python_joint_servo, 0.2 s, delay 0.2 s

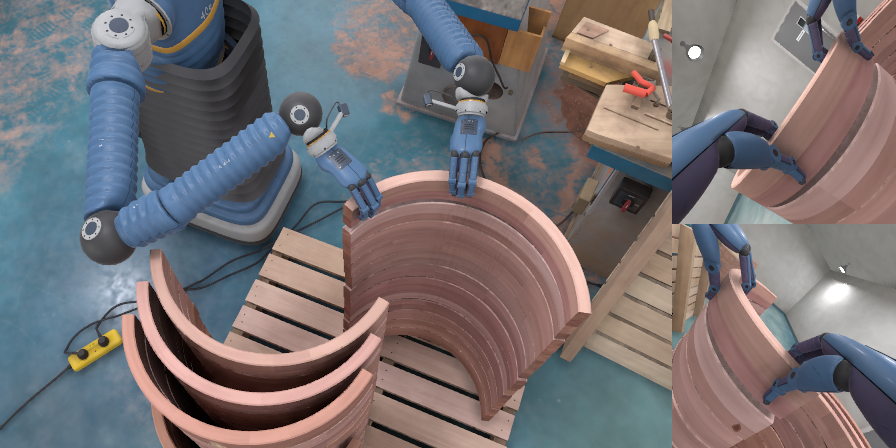R joints 87 66 -59 117 42 -91 64, 744 -448 968, 31 -15 -94, 85 -39 35, 23, tips 15 24 145, 23 64 142, 6 62 142, -11 62 138. L joints 97 0 -72 54 108 -43 -39, 919 -327 963, 22 -46 -86, -13 86 -49, 26, tips 14 -20 145, 22 -60 142, 6 -62 143, -10 -68 137. Torso joints 265. Camera 969 -1101 2172, -19 43 -88, 92 38 -1
right.servo_j([1.519, 1.153, -1.028, 2.045, 0.730, -1.583, 1.123])
right.gripper.move(0.023)
right.move_thumb(0.015, 0.024, 0.145)
right.move_index(0.023, 0.064, 0.142)
right.move_middle(0.006, 0.062, 0.142)
right.move_ring(-0.011, 0.062, 0.138)
left.servo_j([1.687, -0.003, -1.251, 0.939, 1.889, -0.747, -0.682])
left.gripper.move(0.026)
left.move_thumb(0.014, -0.020, 0.145)
left.move_index(0.022, -0.060, 0.142)
left.move_middle(0.006, -0.062, 0.143)
left.move_ring(-0.010, -0.068, 0.137)
torso.move(0.265)

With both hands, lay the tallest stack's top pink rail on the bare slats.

right.servo_j([1.586, 1.140, -1.015, 2.047, 0.777, -1.642, 1.102])
right.gripper.move(0.008)
right.move_thumb(0.017, 0.054, 0.142)
right.move_index(0.021, 0.048, 0.136)
right.move_middle(0.006, 0.051, 0.138)
right.move_ring(-0.010, 0.057, 0.136)
left.servo_j([1.731, 0.021, -1.241, 0.982, 1.885, -0.762, -0.623])
left.gripper.move(0.011)
left.move_thumb(0.016, -0.051, 0.143)
left.move_index(0.020, -0.044, 0.135)
left.move_middle(0.006, -0.052, 0.138)
left.move_ring(-0.010, -0.065, 0.136)
